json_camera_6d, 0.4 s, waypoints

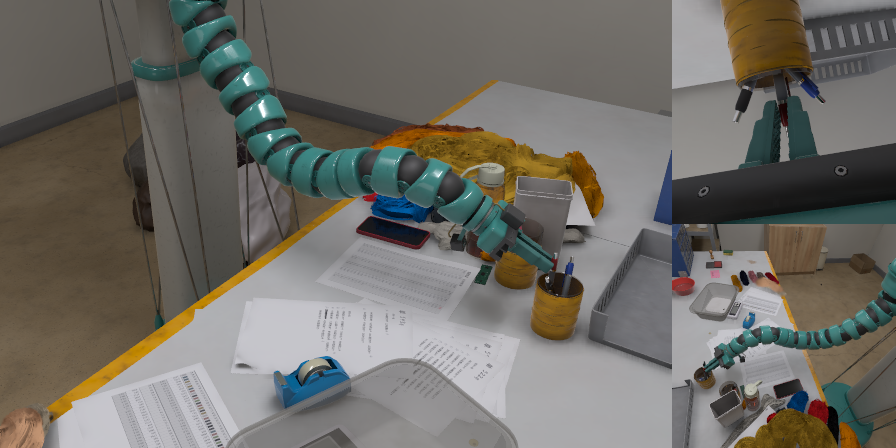R 361 66 1295, 81 58 1, 32 -47 82, 9. Camera 1586, 2 -87 -50
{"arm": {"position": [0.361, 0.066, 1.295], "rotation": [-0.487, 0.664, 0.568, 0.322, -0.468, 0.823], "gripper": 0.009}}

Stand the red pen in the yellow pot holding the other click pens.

{"arm": {"position": [0.360, 0.067, 1.295], "rotation": [-0.487, 0.664, 0.568, 0.318, -0.470, 0.823], "gripper": 0.034}}
